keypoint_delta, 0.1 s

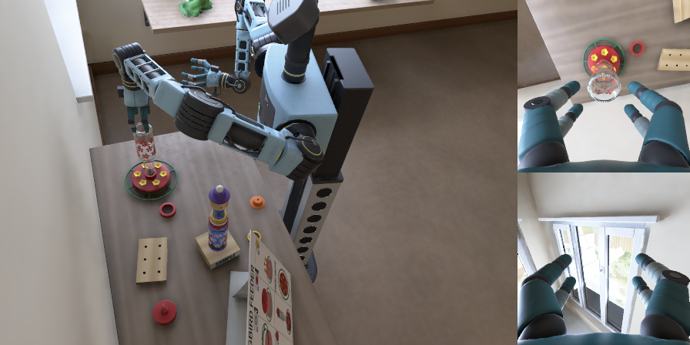R -183 977 1308, -96 0 26, -26 0 -96, 85, tips 18 -51 131, 19 51 131, -19 50 131, -19 -50 131. L -280 852 882, 0 100 0, 14 0 -99, 63, tips 19 40 131, 19 -39 131, -19 -39 131, -19 39 131. Base. Camera 1162, 8 77 63, 99 -10 0

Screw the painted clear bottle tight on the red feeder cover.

R500500500501500504499500495t500500500i500500500m500500500r500499500 L499521500508500512495500487t500497500i500504499m500504499r500496499 B500500500
